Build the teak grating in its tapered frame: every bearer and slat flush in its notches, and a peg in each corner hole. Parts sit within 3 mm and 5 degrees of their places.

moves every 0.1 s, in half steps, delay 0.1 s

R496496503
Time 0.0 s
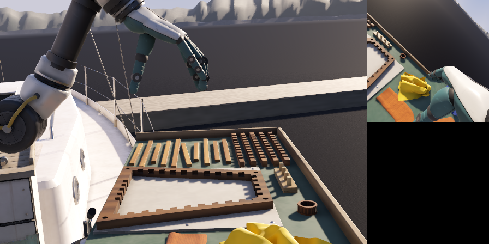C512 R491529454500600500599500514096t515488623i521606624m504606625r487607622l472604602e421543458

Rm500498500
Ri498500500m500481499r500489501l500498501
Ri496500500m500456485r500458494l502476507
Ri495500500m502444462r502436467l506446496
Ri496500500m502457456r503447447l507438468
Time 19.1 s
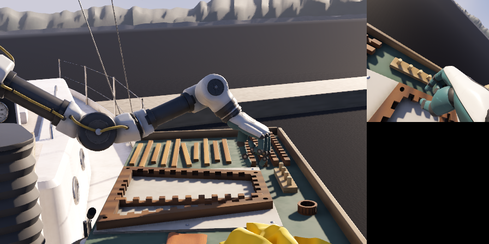C512 R543594546501600500596499473009t515530624i515564625m507544574r490540566l478540559e441565536

R499496504500524498500
R498496500500510500500
hold
hold
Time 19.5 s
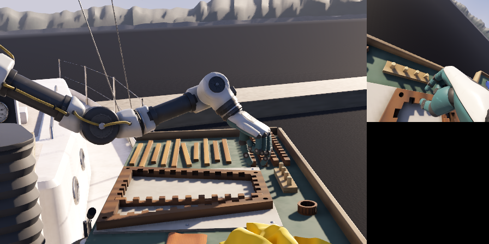C512 R543594546501600500593499463009t515530624i515564625m507544574r490540566l478540559e442563539

hold
B502501504
B508502516
B516505534
B523508551
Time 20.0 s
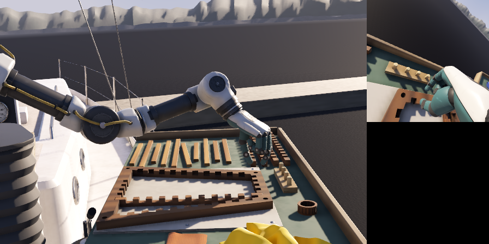C512 R544594552502600500594499466009t515530624i515564625m507544574r490540566l478540559e445563545

B528511562
B531511568
B531511568
B529510563
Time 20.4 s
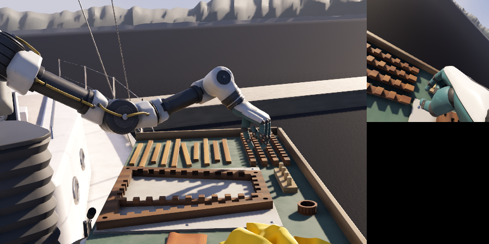C512 R550594599501600500599499484009t515530624i515564625m507544574r490540566l478540559e454563574

B523509551
B516506536
B508503518
hold
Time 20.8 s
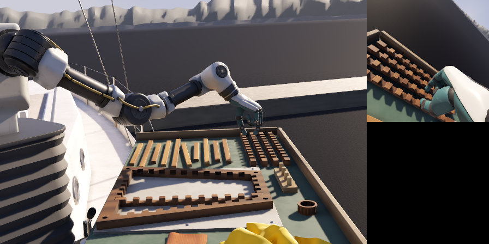C512 R549594633501600500600499497009t515530624i515564625m507544574r490540566l478540559e456563591

hold
hold
hold
hold
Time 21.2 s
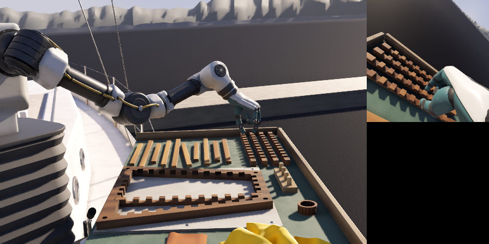C512 R549594631501600500600499497009t515530624i515564625m507544574r490540566l478540559e456563591

hold
hold
hold
hold
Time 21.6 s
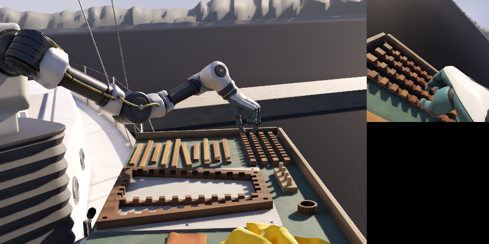C512 R549594632501600500600499497009t515530624i515564625m507544574r490540566l478540559e456563591

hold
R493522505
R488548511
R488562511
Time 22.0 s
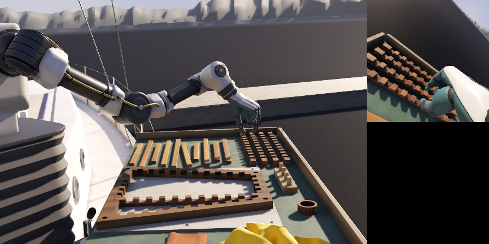C512 R549597633501600500600499497009t515530624i515564625m507544574r490540566l478540559e455564592

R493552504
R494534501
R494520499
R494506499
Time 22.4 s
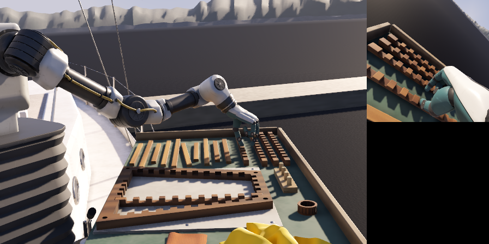C512 R548607634501600500600499497010t515529624i515564625m507544574r490540566l478540559e454566591

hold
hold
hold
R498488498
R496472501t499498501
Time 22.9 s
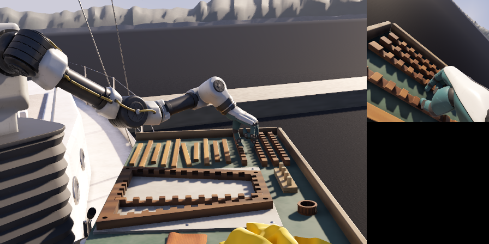C512 R547607634501600500600499497009t515530624i515564625m507544574r490540566l478540559e454566591

R495444503
R487426507t500499500
R473438518498500500500t500501500
R462464526
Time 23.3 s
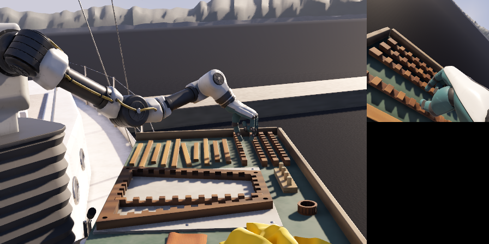C512 R546597634502600500600498497010t515529625i515564625m507544574r490540566l478540559e454565593

R470486522
R485492509
R496496501
hold
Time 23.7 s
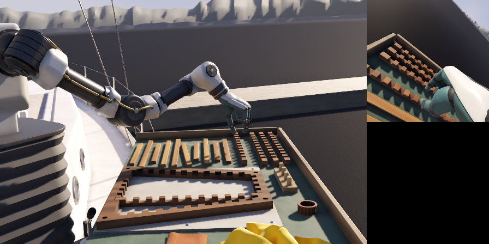C512 R542595638501600499600499497010t515529625i515564625m507544574r490540566l478540559e452565595

hold
R496524499500498500500
R496552499
R493564497
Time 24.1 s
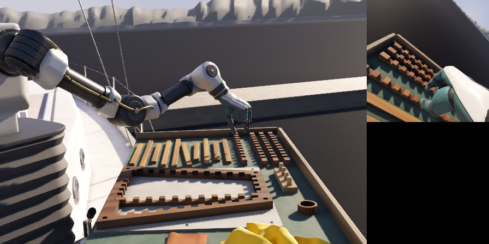C512 R542598638501600499600499498010t515530625i515564625m507544574r490540566l478540559e451566594

R496548499
R498528498502500498500
R498514498
R498504498
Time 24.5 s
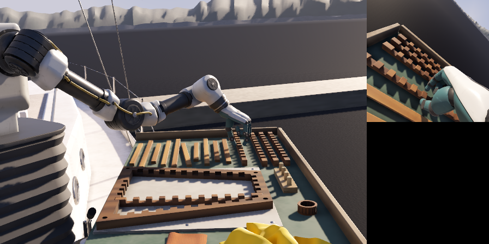C512 R542607638501600500600499498010t515530625i515564625m507544574r490540566l478540559e450569593

hold
hold
hold
Rt500506500i500495500
hold
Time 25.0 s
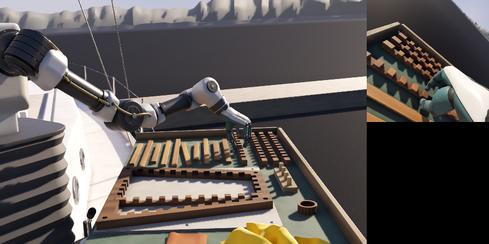C512 R542608638501600500600499498008t515530625i515564625m507544574r490540566l478540559e450569593

Rt500506500i500495500
Rt500503499i500498499
Rt501506498i501494498m500500499r500500499
Rt501511496i502490496m500500497r500500497l501500498
Ri502490497
Rm500500497r500500497l501501497
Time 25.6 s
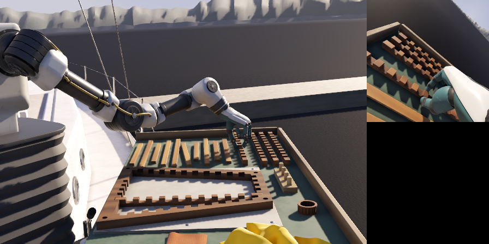C512 R542608638501600500600499498003t515534624i516561625m507544572r490540564l479540558e450569593

Ri501490497m500500497r500500497
Rm500500497l501500498
Rm500500497r500500497l500500498
hold
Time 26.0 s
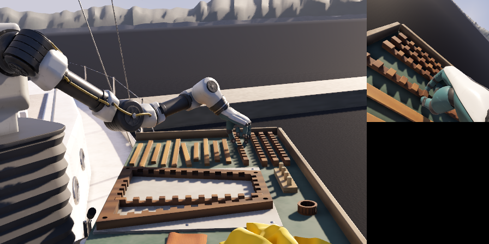C512 R542608638501600500600499498003t515535624i515561625m507544569r490540561l479540555e450569593

Rm500500497r500501497l500500498
hold
Rm500500497r500501498l500501498
hold
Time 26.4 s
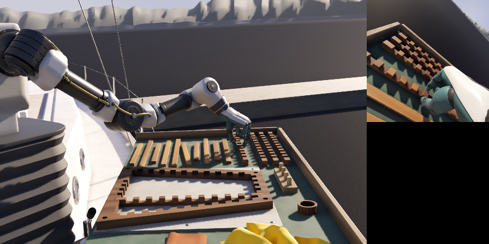C512 R542608638501600500600499498003t515535624i515561625m507544565r490541558l478540553e450569593

R496486501m500501498r500501498l500501498
R496468501
R495438497500496500500
R496410489500490502500m500500499r500502499
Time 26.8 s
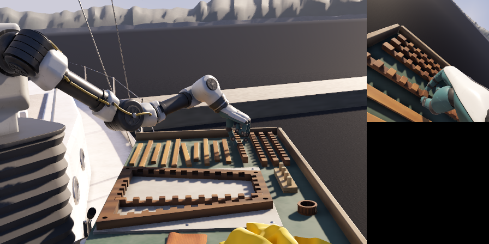C512 R542603638501600500600499498003t515535624i515561625m507545563r490542556l478541551e451568593

R491412473499476504500
R487442456497458507500
R482476440498444509500
R481490434498438511500
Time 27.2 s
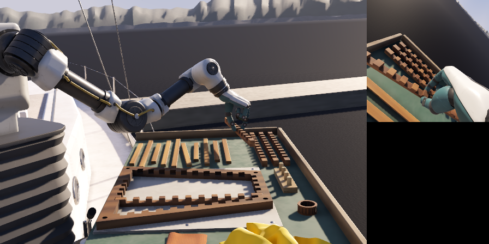C512 R540591630498600498598502522003t515535624i515561625m507545563r490543556l478541551e454570584

R479492435496436511500
R479494437496438509500
R478496439493438507500
R477496437493438507500
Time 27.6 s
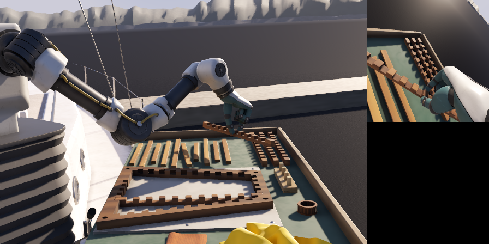C512 R536591618494600493580509559003t515535624i515561625m507545563r490543556l478541551e459572566

R479496437493438507500
R479496437493438507500
R479496437491438508500
R479496437491438506500
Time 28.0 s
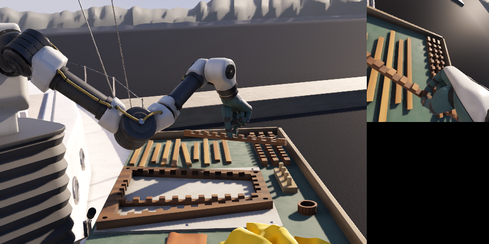C512 R532591605494599485548516586003t515535624i515561625m507545563r490543556l478541551e464568550

R479496437491438504500
R477496437490438502500
R475496438490438502500
R475496436490438500500
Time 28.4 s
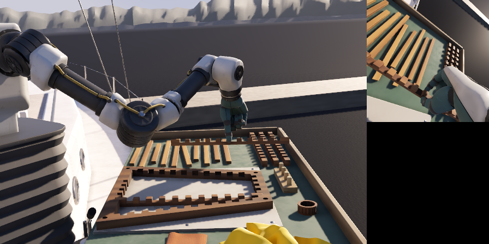C512 R529591593500597477509523597003t515535624i515561625m507545563r490543556l478541551e466563539

R478496443492444500500
R482494453492454500500
R487494468494468501500
hold
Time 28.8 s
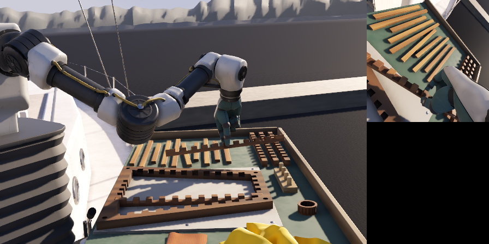C512 R526591584508596474479528594003t515535624i515561625m507545563r490543556l478541551e467559532

hold
hold
hold
hold
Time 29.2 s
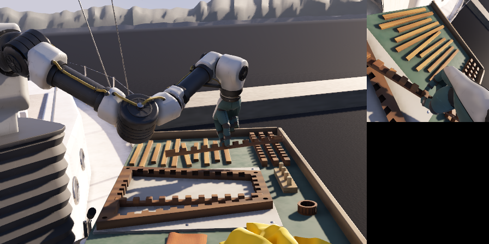C512 R526591583508596473477528593003t515535624i515561625m507545563r490543556l478541551e467559532

B497501496
B490504482
B480508464
B470511448
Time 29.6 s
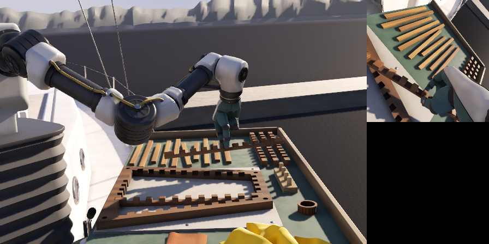C512 R523591574507596472481528594003t515535624i515561625m507545563r490543556l478541551e461558524

B464513439
B462515435
B465514439
B472511451
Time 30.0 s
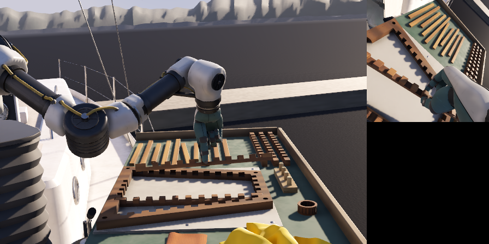C512 R504590536503596472499528596003t515535624i515561625m507545563r490543556l478541551e436558500

R504502509 B482507467
hold
hold
hold
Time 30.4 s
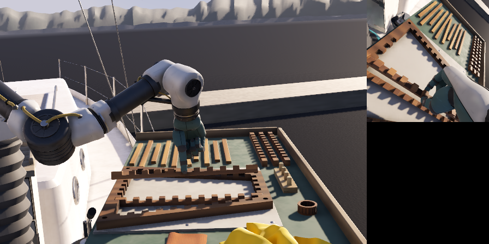C512 R497591527501596472504528596003t515535624i515561625m507545563r490543556l478541551e427559495

hold
hold
hold
hold
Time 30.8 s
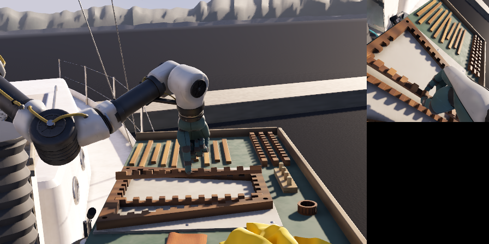C512 R498591527501596472504528596003t515535624i515561625m507545563r490543556l478541551e427558494

hold
hold
hold
hold
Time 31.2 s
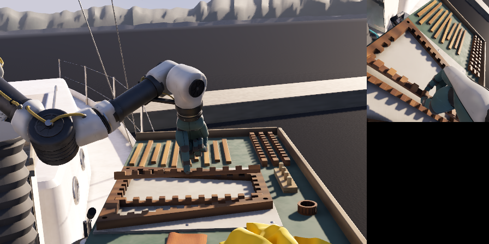C512 R498591527500596472504528596003t515535624i515561625m507545563r490543556l478541551e427559494

R498512502504500499500
R500526502508500498500
R500538502508500498500
R500536502506500499500
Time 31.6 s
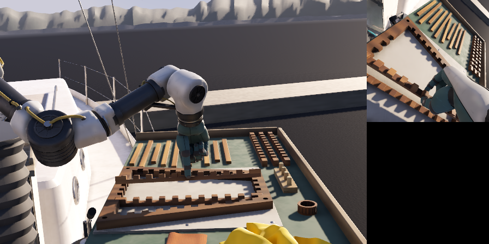C512 R498595527501597475504525597003t515535624i515561625m507545563r490543556l478541551e426560493

R498530502504500499500
R498520502
R494508501
R490502502
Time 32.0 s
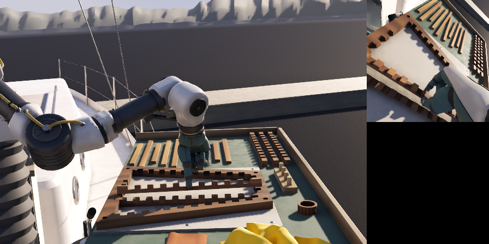C512 R498601527501597477504523597003t515535624i515561625m507545563r490543556l478541551e424561493

R492500502500500502500
R496504501
R499502504501500504500
R499500504
